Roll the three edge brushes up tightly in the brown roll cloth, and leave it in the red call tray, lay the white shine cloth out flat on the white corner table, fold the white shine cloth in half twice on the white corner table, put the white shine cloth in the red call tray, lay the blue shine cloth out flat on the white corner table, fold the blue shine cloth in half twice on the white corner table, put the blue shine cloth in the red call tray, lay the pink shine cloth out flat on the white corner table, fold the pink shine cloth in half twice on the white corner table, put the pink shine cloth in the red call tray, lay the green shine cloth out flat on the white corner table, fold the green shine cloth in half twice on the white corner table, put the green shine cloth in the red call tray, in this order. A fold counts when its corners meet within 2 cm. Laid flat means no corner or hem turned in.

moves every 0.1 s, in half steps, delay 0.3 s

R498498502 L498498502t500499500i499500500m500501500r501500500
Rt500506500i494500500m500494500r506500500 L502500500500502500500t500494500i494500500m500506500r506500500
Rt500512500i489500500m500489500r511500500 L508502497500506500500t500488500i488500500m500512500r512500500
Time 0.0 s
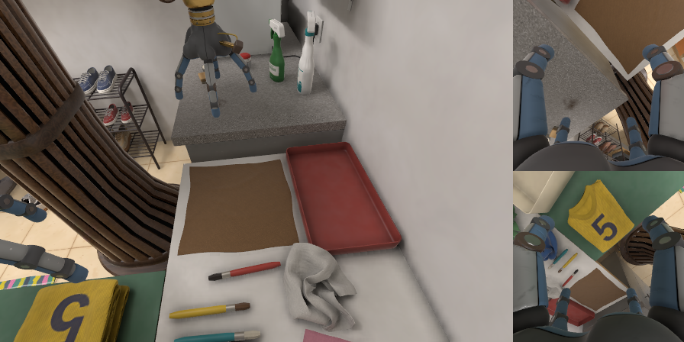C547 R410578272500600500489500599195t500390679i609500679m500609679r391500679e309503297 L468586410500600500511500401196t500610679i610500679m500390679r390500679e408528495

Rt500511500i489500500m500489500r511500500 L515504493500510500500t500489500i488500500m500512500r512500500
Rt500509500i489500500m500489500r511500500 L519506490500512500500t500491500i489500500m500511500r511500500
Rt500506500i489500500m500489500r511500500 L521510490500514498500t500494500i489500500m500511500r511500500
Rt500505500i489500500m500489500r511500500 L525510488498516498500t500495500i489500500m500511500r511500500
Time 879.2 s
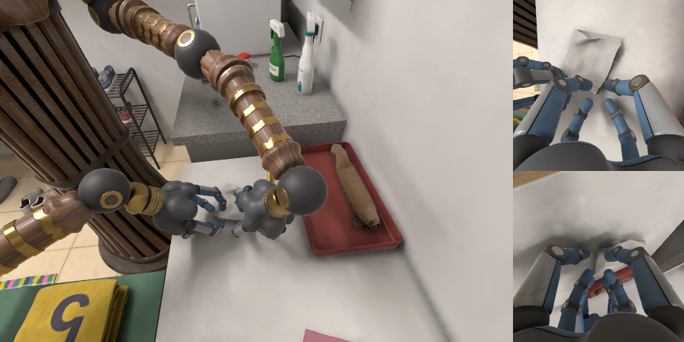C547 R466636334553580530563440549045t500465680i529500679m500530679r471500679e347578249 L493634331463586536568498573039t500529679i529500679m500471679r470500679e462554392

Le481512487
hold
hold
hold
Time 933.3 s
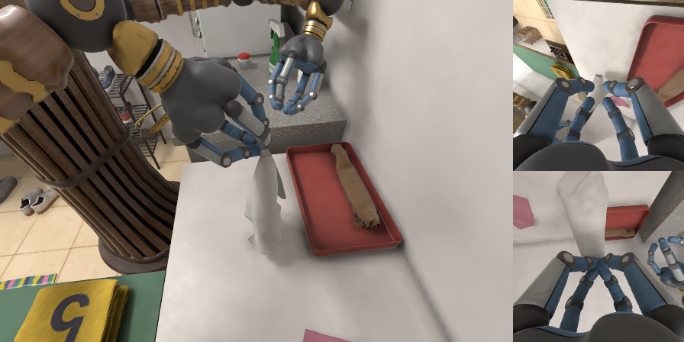C547 R500567328559579517548449572004t500487675i508498672m501510674r491500673e386550253 L517588389460574446544567560029t500524679i524500679m500476679r476500679e485542513

hold
hold
hold
hold
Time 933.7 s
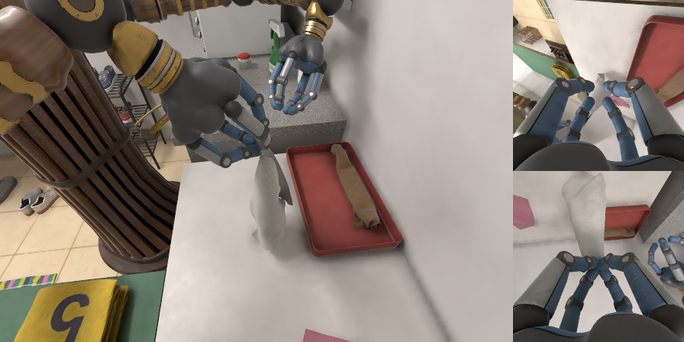C547 R500567328559579517548449572004t500487675i508498672m501510674r491500673e386550253 L517588389460574446544567560029t500524679i524500679m500476679r476500679e485542513

hold
hold
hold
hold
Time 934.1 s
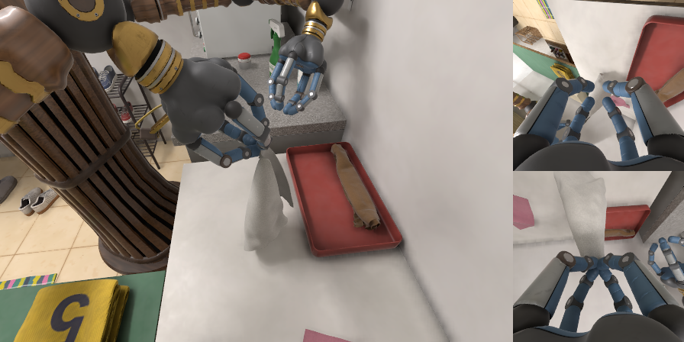C547 R500567328559579517548449572004t500487675i508498672m501510674r491500673e386550253 L517588389460574446544567560029t500524679i524500679m500476679r476500679e485542513

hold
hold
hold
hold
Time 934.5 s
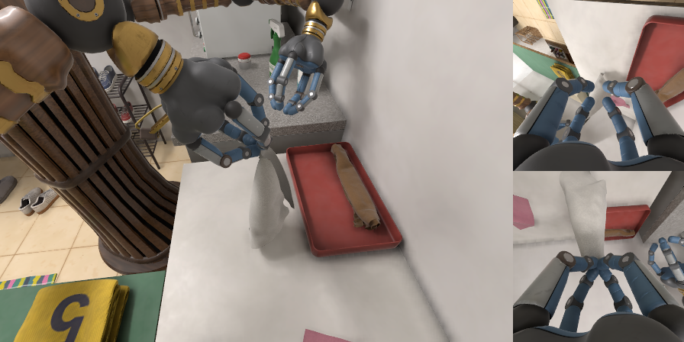C547 R500567328559579517548449572004t500487675i508498672m501510674r491500673e386550253 L517588389460574446544567560029t500524679i524500679m500476679r476500679e485542513

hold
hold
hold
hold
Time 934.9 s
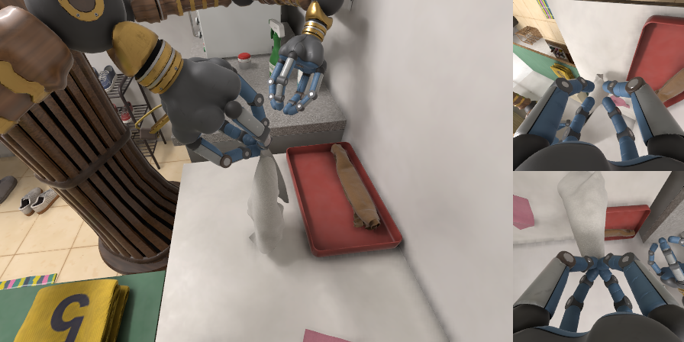C547 R500567328559579517548449572004t500487675i508498672m501510674r491500673e386550253 L517588389460574446544567560029t500524679i524500679m500476679r476500679e485542513

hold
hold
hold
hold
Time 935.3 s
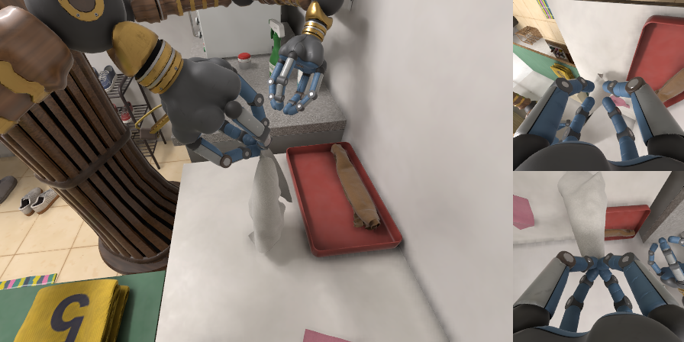C547 R500567328559579517548449572004t500487675i508498672m501510674r491500673e386550253 L517588389460574446544567560029t500524679i524500679m500476679r476500679e485542513

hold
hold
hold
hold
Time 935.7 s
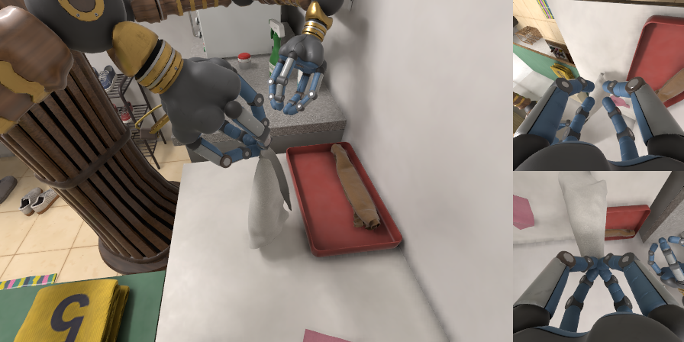C547 R500567328559579517548449572004t500487675i508498672m501510674r491500673e386550253 L517588389460574446544567560029t500524679i524500679m500476679r476500679e485542513

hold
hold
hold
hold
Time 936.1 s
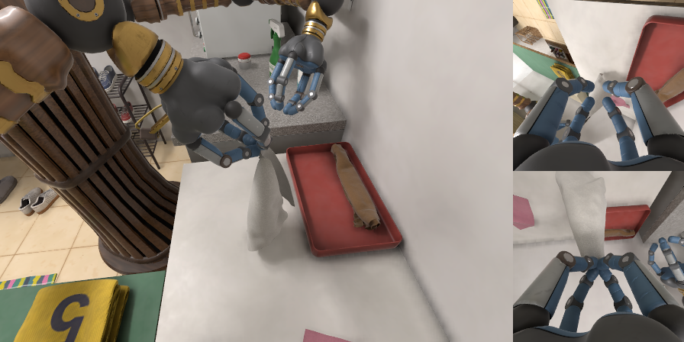C547 R500567328559579517548449572004t500487675i508498672m501510674r491500673e386550253 L517588389460574446544567560029t500524679i524500679m500476679r476500679e485542513

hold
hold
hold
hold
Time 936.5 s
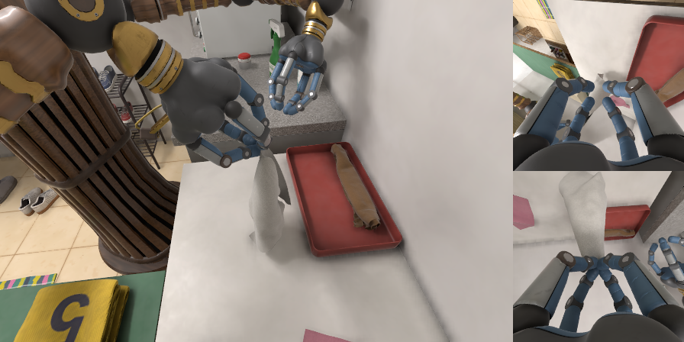C547 R500567328559579517548449572004t500487675i508498672m501510674r491500673e386550253 L517588389460574446544567560029t500524679i524500679m500476679r476500679e485542513

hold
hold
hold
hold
